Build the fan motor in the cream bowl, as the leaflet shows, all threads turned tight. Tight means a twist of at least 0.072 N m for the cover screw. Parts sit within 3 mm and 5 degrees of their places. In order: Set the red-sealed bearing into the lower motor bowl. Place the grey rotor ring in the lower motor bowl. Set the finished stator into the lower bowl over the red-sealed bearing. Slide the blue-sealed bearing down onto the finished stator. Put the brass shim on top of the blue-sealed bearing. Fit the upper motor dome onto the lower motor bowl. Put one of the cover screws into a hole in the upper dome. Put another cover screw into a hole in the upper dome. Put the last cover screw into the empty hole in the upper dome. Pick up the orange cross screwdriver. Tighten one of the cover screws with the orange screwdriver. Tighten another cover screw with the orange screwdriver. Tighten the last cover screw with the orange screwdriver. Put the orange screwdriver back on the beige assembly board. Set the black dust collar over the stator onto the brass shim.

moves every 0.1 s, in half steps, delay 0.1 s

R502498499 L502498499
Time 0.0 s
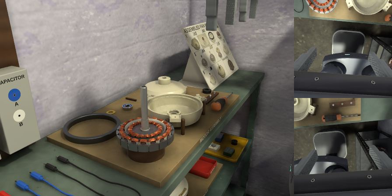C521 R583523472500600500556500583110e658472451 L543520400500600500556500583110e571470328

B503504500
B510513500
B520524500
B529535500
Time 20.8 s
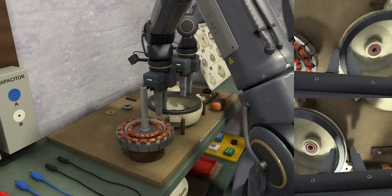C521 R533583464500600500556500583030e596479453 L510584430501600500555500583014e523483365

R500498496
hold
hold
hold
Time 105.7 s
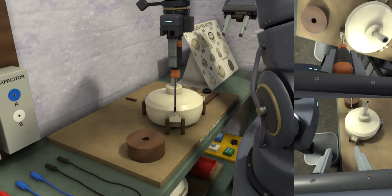C521 R572535476461571442417500556047e629460447 L519546422500600500518500598029e540455353

L501498495502388499500
L501500495500388500500
L500500496500388500500
L500498496500394500500
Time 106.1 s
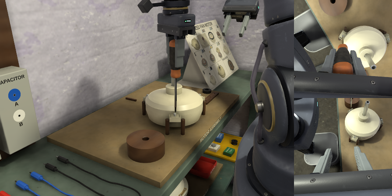C521 R572535476461571442417500556047e629460447 L519546421500600500440500580029e546455355

L502498496501432502500
L502498496
hold
L498498497500500500500
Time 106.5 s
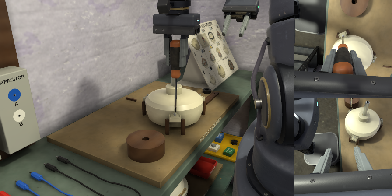C521 R572535476461571442417500556047e629460447 L519546421499600500413499549029e549455356

hold
L501502497
L501506497
L500510496
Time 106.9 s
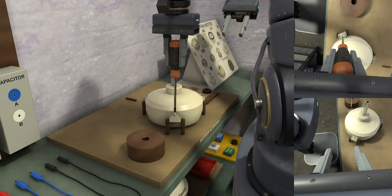C521 R572535476461571442417500556047e629460447 L519546421499600500413499549029e549455356

L500512496499502498500
L501508497500516500500
L501506497500534500500
L499506498500566500500
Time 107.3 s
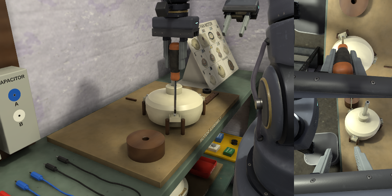C521 R572535476461571442417499556047e629460447 L519548421500600500417500556029e548455356

L499506498500596500500
L499506498500612500500
L499506498500614500500
L500506500500614500500e472502495
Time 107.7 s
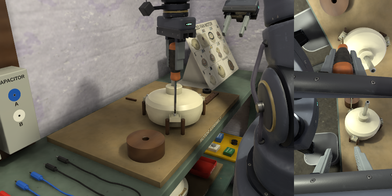C521 R572535476461571442417499556047e629460447 L519548421500600500471500596029e541455354

L502506499500616500500
L502506499500614500500
L502506499500616500500
L501506497502614499500
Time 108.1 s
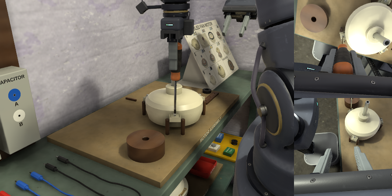C521 R572535476461571442417499556047e629460448 L519548422500600499552501585029e535456353

L501506497502612499500
L503506498502616499500
L503506498500614500500
L503506498500614500500
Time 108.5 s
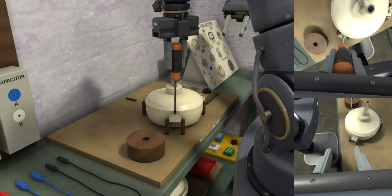C521 R572535476461571442417499556047e629460447 L519548422500600500598500519029e529457351

L502506496502616499500
L502506496502614499500
L502506496502612499500
L502506496500616500500
